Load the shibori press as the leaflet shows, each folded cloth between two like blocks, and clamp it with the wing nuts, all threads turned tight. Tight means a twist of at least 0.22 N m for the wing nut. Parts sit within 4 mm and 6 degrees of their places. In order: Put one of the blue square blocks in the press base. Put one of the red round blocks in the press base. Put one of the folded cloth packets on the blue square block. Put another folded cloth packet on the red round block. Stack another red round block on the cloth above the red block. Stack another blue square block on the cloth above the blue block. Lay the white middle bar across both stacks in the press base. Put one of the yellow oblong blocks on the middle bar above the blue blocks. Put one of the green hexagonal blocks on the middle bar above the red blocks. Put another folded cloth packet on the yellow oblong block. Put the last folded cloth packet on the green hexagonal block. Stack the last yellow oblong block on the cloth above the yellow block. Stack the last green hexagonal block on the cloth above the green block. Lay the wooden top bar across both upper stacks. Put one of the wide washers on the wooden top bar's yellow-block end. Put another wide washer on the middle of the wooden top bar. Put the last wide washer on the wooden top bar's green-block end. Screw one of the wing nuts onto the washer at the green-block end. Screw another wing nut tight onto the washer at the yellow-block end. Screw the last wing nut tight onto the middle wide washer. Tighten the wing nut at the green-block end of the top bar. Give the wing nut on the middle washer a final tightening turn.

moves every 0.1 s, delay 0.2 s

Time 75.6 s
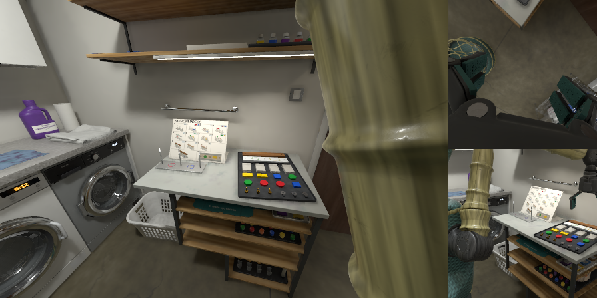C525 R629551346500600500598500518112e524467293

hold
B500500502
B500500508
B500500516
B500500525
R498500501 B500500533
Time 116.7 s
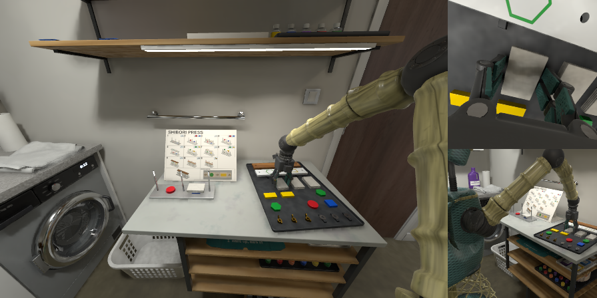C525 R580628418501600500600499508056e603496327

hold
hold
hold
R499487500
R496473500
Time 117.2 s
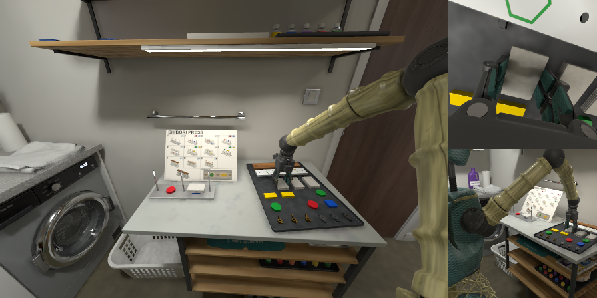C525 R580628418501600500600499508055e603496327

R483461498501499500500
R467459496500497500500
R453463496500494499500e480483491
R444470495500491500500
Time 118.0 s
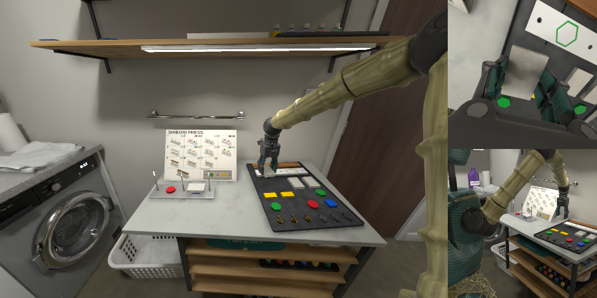C525 R551603416502600501597498526055e589484320

R439482494500476501500e483500507
R436483494500476501500e480502509
R436485494500476501500e478503511
R437487494500476501500e476504512
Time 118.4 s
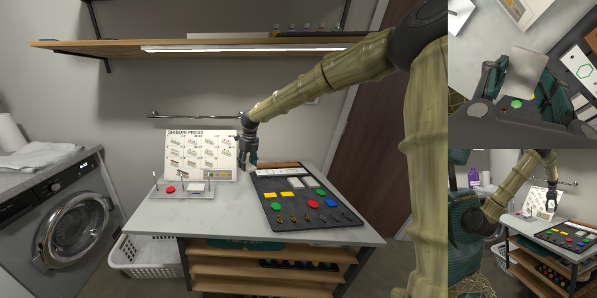C525 R524595413501600501582499557055e581484323

R437488494500476501500e474506513
R436490494500476501500e472508514
R436492494500476501500e470509515
R436494494500477501500e468510516
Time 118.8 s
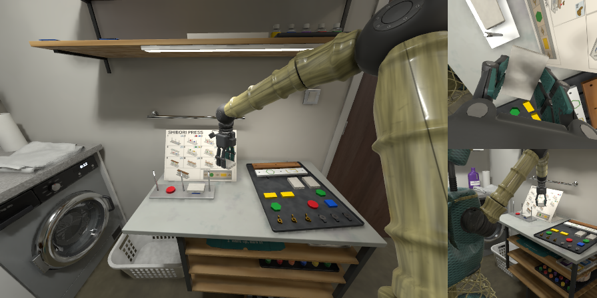C525 R497589410500600501556499583055e569485328

R436495494500477501500e466512516
R435497494501478501500e463514515
R436499494501481500500e460514513
R436500494500485501500
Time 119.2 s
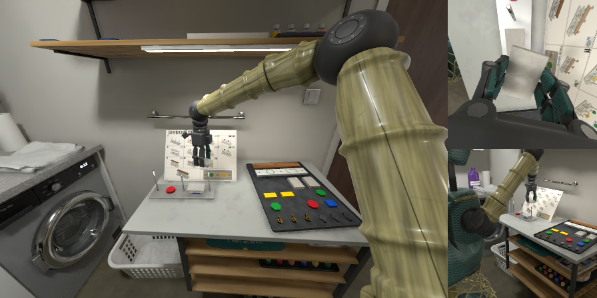C525 R469587408500600501524499597055e553491335

R438506494500489501500
R444515495500493501500
R460527496
R478538498501499501500e481518511
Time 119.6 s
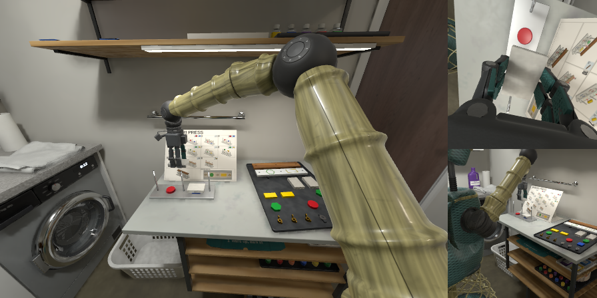C525 R441589405500600501503499600055e533498339

R492548499e490519513
R499552500e493519513
R501544500e495516511
R502531500
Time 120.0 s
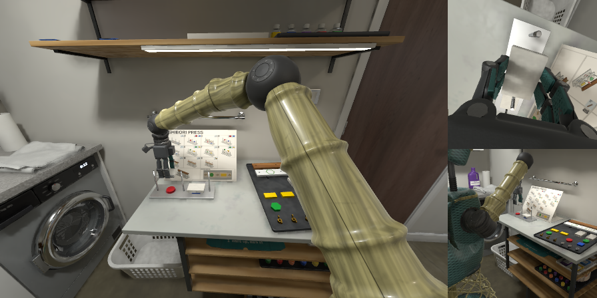C525 R432606404499600501501499600055e526506344

R501514500500500500500
R501504500
R500500500
hold
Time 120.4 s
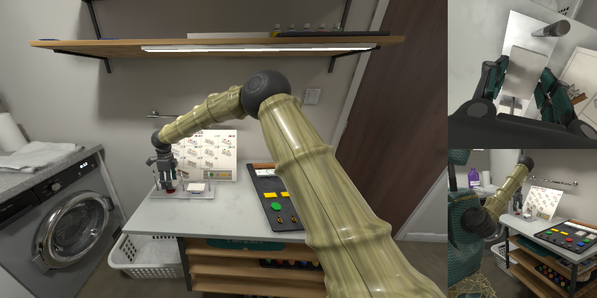C525 R432617404499600501501499600055e526509346

R500501500
R500507500500501499500
R500512500500501498500
R500513500
R500509500
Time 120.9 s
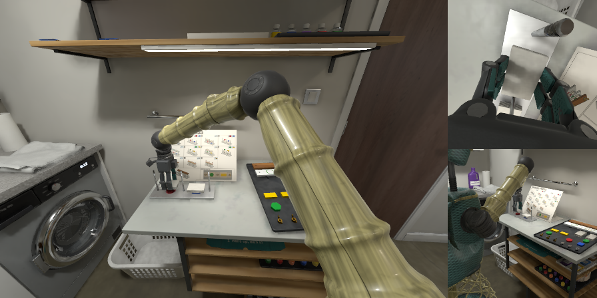C525 R432620404500600501502499600055e524510347

R500504500
R500501500
hold
hold
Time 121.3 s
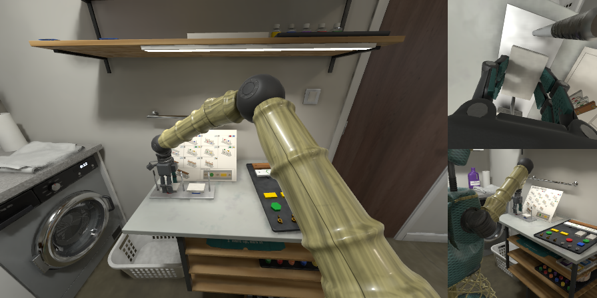C525 R433623404501600501502499600055e523511347

R500500500500500500510
hold
hold
hold
hold
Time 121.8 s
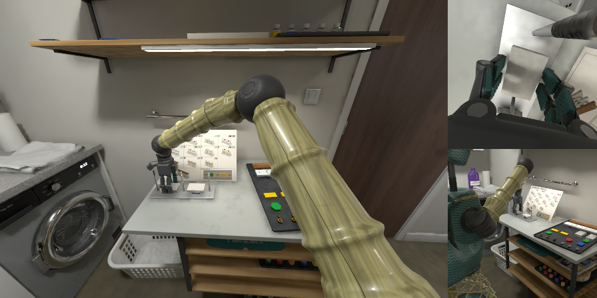C525 R433623404501600501502499600065e523511347

hold
R500487500
R500471500
R500453500
R501443499e510480488
R504442499e513480488
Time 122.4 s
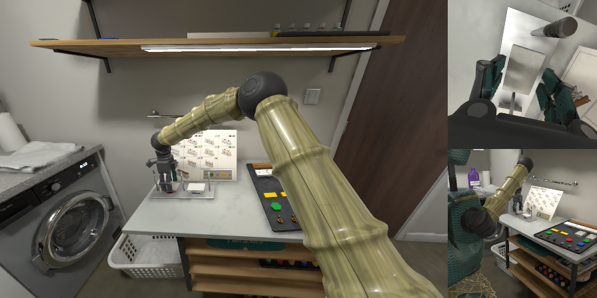C525 R433615404501600501502499600065e525506344

R511449498499500499488
R529464496
R547479494500500500500
R560491492
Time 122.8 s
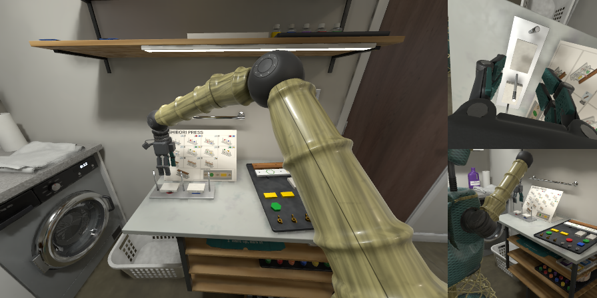C525 R436592404501600501502499600054e533497339

R565498491e557484490
R565502491e558489490
R565503491e556491488
R566505490e554492486
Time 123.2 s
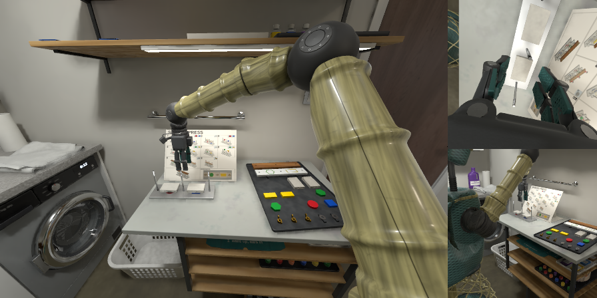C525 R462588400501600501502499600053e557490334

R565505490e554494485
R565507491e553498484
R566508491e553500483
R565508492e552503482
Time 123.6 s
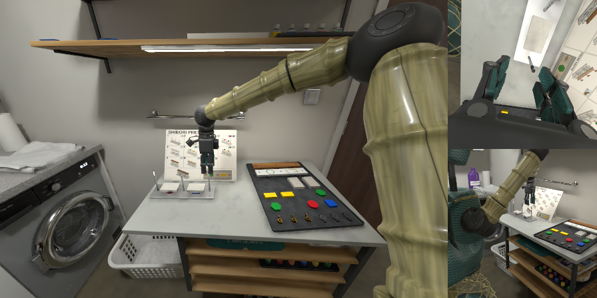C525 R491590396500600501502499600053e581487327

R565509492500499499500
R565511491
R566510491
R565510491e550512477
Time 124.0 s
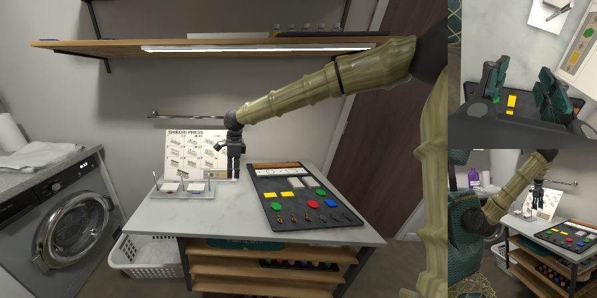C525 R519594393500600501501499600053e604489318

R564511492e550516477
R565512492e548518475
R565512491e546518472
R565511491e545520471
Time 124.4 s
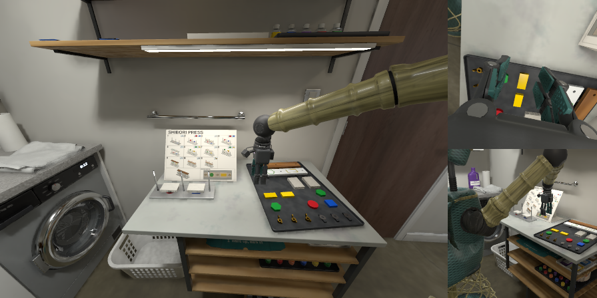C525 R547599389500600501501499600053e627496307

R566511491e543522470
R566511492e541524469
R562511492e537525470
R546509494e526519478
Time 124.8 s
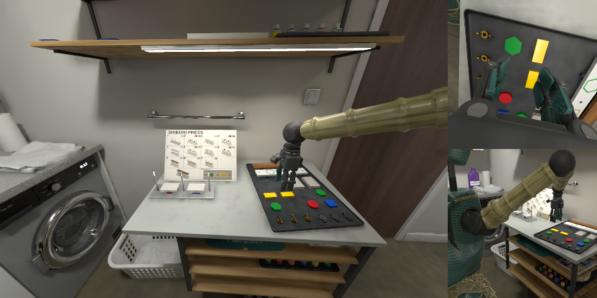C525 R575604385500600501501499600053e647506294

R528507497e513511488
R518505499
R517505498e510510493
R518504498e520526493
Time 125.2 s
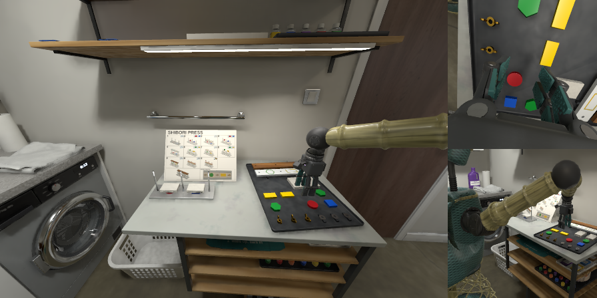C525 R592608382500600501501499600053e655513286

R519505498e531549494
R518509498e533558494
R517515498e527555496
R512514498e517539497
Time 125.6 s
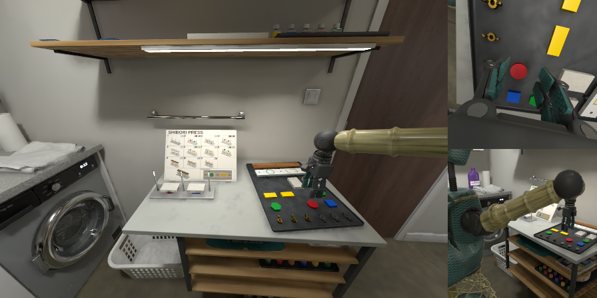C525 R600611381501600501501499600053e667531283

R505507499e507518499
hold
hold
hold
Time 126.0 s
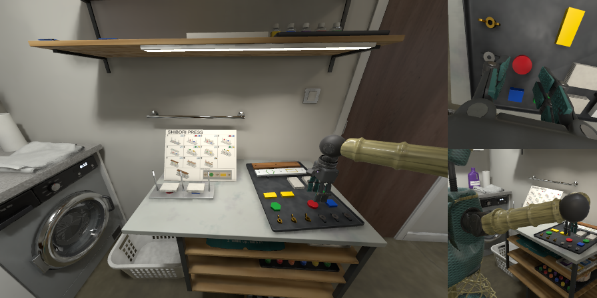C525 R604615381501600501501499600053e671541282

hold
R500510500e505515502
R499520500500501500500e508528504
R499526500e508532505
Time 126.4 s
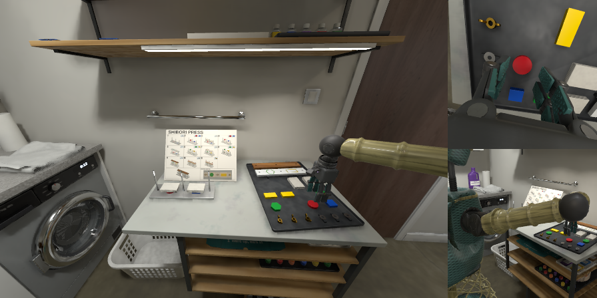C525 R605615381501600501501499600053e672543283

R499523499e507529503
R499517499e506523501
R499512499e504515500
R499506500
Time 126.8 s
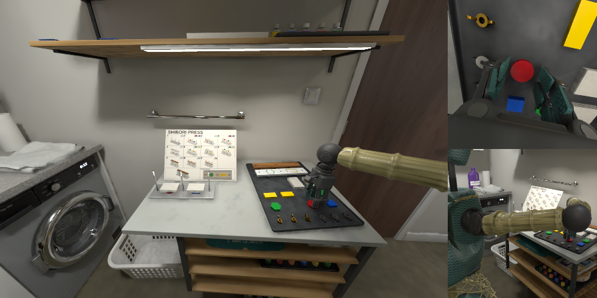C525 R604626381501600500502500600053e675555285

R499502500
hold
hold
hold
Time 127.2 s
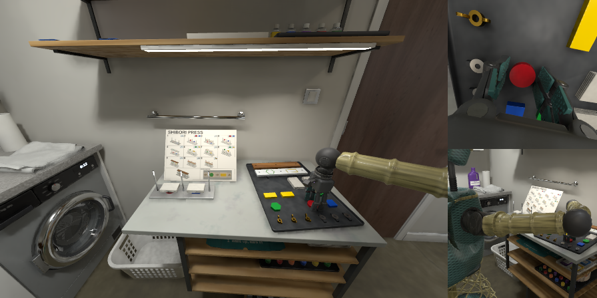C525 R604628381501600500502500600053e675557285

hold
R500499499500500500484
hold
R499500500
hold
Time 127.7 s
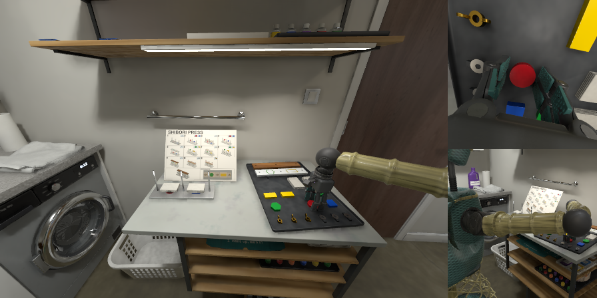C525 R604628381501600500502500600042e676557285

hold
hold
R500486500e503510498
R496472500e503513500
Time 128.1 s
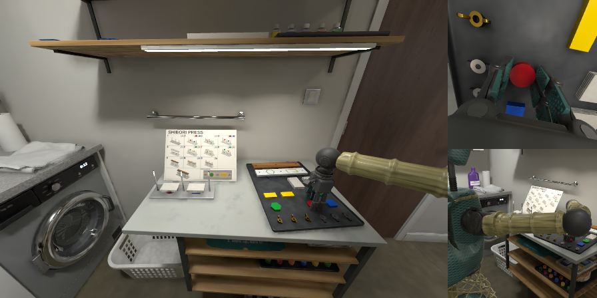C525 R604628381501600500502500600042e675557285

R483464502e496496510
R466463505500500500500e486470520
R449468507e476452529
R437475507e468446534
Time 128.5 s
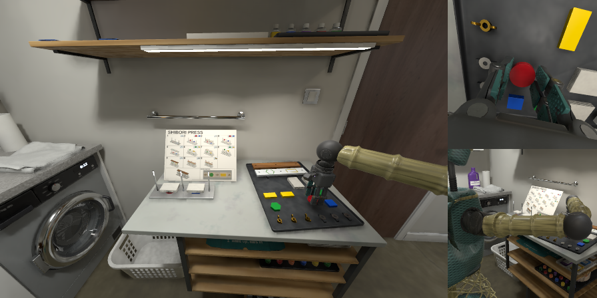C525 R599617382501600501502499600042e672554289

R431481508e463449537
R432484509e461457536
R435485509e460463534
R437486509e457466534
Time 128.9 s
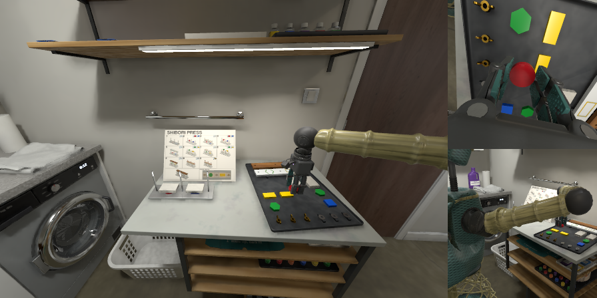C525 R573607385502600501502499600042e656531305

R438487510e455469533
R436486510e452472531
R434484509e450474530
R434485509e448477529
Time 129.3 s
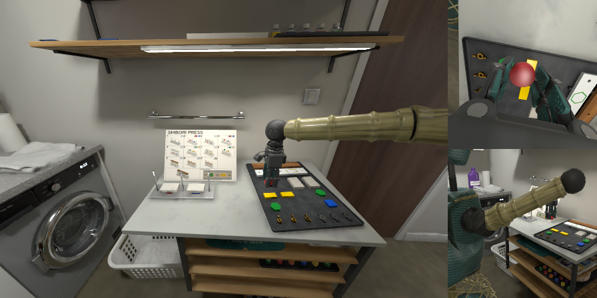C525 R546601389501600500502500600042e636516320

R435486510e447480527
R435487509e446483525
R435487509e446486523
R435488510e444489521
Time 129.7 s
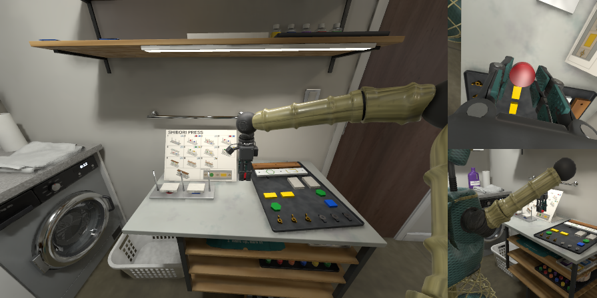C525 R517594393502600501502499600042e612507332

R434489510e443491520
R433490510e442494519
R434492510e442497517
R435493510e441500514
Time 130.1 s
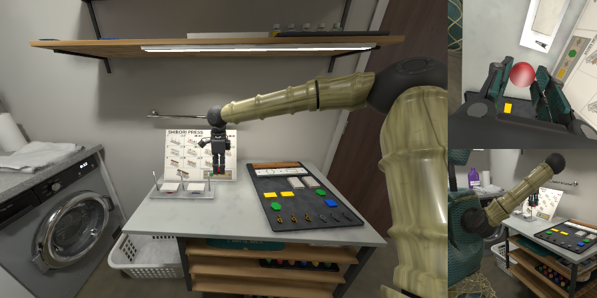C525 R489589396502600500502499600042e587503341

R435494511e441503513
R434495511e440506512
R434499510e438509510
R436504510e440513508
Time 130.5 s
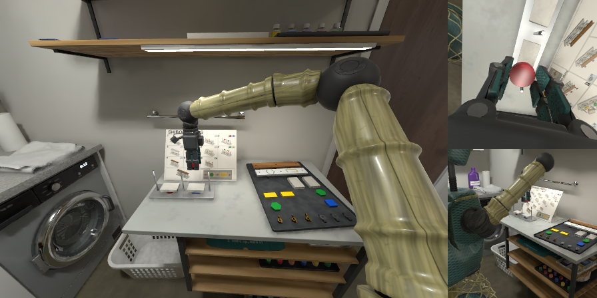C525 R460587400501600500502500600042e561505347

R448516509
R463529507
R481543504
R495551502e493521513
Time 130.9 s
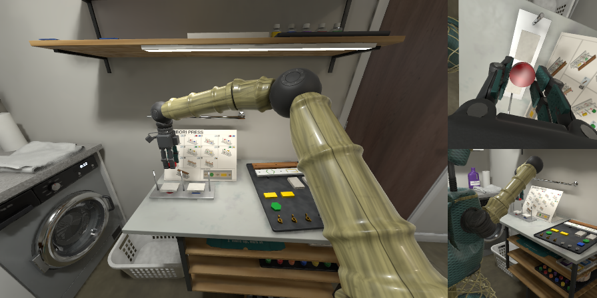C525 R436591404502600500502499600042e539511350

R502544502
R502532502500500501500
R501516500
hold
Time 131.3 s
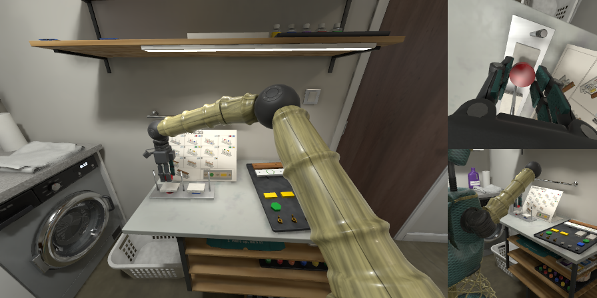C525 R432610404501600501502499600042e536519354

hold
hold
hold
hold
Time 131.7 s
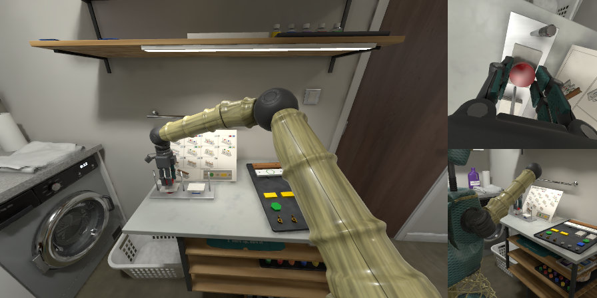C525 R433613404500600501502499600042e536519355

R500507500
R500514500500500499500
R499515500
R499510500
hold
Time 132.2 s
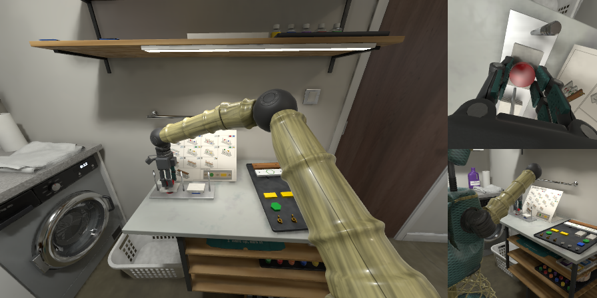C525 R433617404501600501502499600042e535521356

R500501500
hold
hold
R500500499500500500511
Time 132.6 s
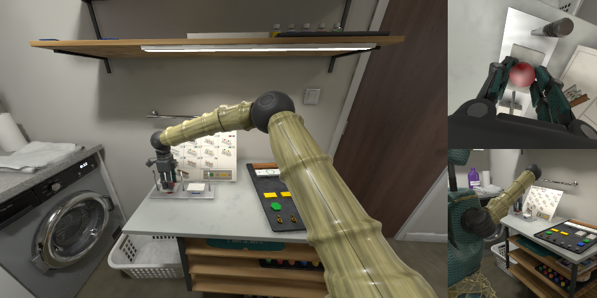C525 R433619405501600501502499600042e534521356

hold
hold
hold
hold
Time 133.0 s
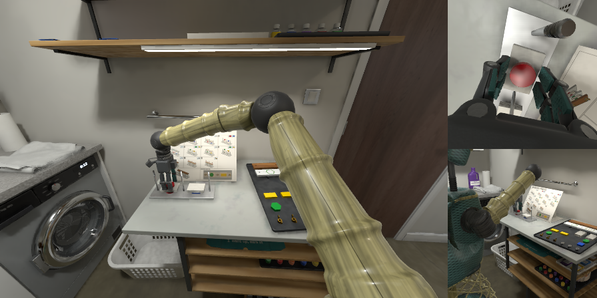C525 R433619404501600501502499600053e534521356

hold
R500486500e503497499
R500470500e505491496
R500453500
R502445500
R509447499e513479488
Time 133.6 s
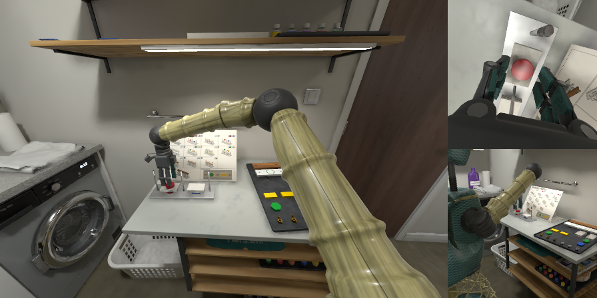C525 R433608404501600501502499600053e536517354

R521458497499500500495
R541474496
R557486494500500500500e555483492
R565494492e563488492
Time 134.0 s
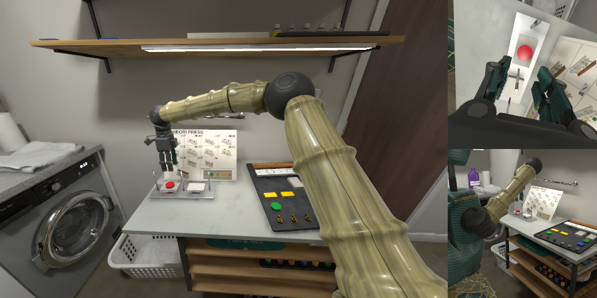C525 R442589403501600501502499600048e546508349

R568500492500499500500e563492490
R567503492e562495488
R567503492499499499500e560498487
R568504492499499499500e560501485
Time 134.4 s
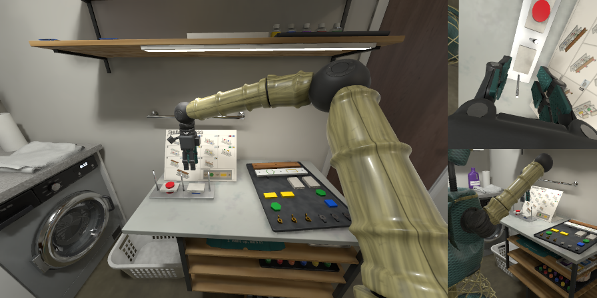C525 R470588400500600502501498600048e574504345

R567506493499498499500e560504483
R567507492e558507481
R566507493500499500500e558509479
R567508492500499500500e557512477
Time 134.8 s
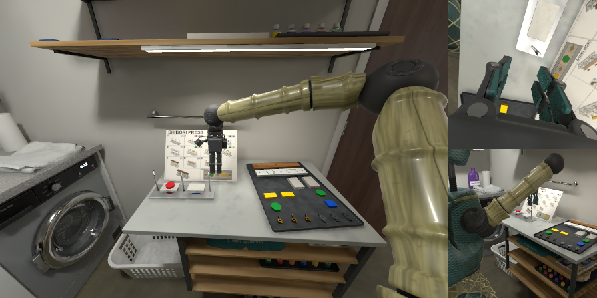C525 R499590397501600501499499600048e600505337

R567508492500498499500e555515475
R567510493e554519474
R566510493499499499500e552521473
R567510493499499499500e552523471
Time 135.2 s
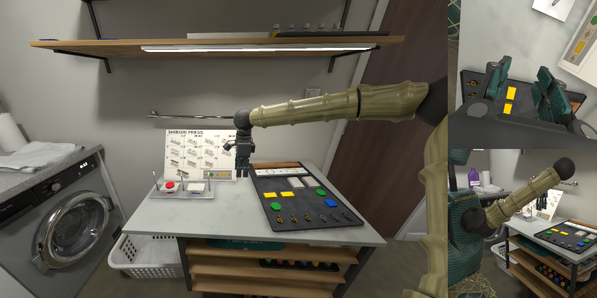C525 R528594394500600501497499600048e625512326

R566511492500498499500e550526469
R566511492e548529467
R566511492499499499500e546533466
R567511493499498499500e544537465
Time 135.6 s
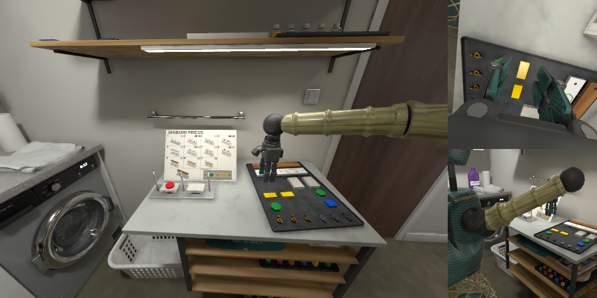C525 R557598390500600501495499600048e647523313

R567511493e541540465
R567511492500499499500
R566510492500499499500
R566511493
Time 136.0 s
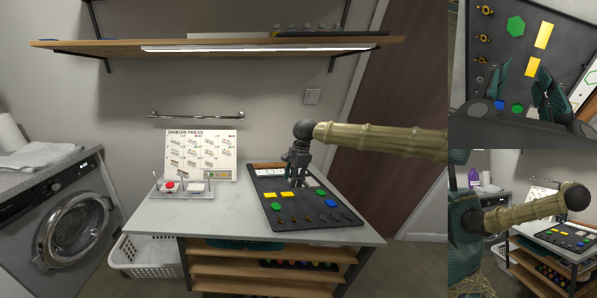C525 R585603387500600501493499600048e666541297

R566512493
R564514493500499499500e522564472
R558516494e516562477
R543520495e510545482
